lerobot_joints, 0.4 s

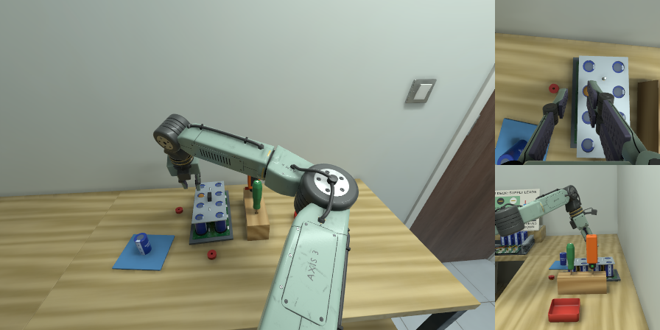R joints 48 103 -80 99 84 -86 -122, 825 12 142, 40 -5 -91, -10 -99 1, 30. Torso joints 600. Base. Camera 243 -24 552, 82 -23 -52, -27 -96 0
{"j1.pos": 48.3, "j2.pos": 103.4, "j3.pos": -79.6, "j4.pos": 98.9, "j5.pos": 84.1, "j6.pos": -85.7, "j7.pos": -122.1, "grip.pos": 25, "t1.pos": 599.7, "forward.pos": 0.0, "left.pos": 0.0, "turn_left.pos": 0.0}

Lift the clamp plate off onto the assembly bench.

{"j1.pos": 64.4, "j2.pos": 99.7, "j3.pos": -82.1, "j4.pos": 121.2, "j5.pos": 61.3, "j6.pos": -74.0, "j7.pos": -110.0, "grip.pos": 25, "t1.pos": 599.9, "forward.pos": -0.1, "left.pos": 0.1, "turn_left.pos": 0.0}
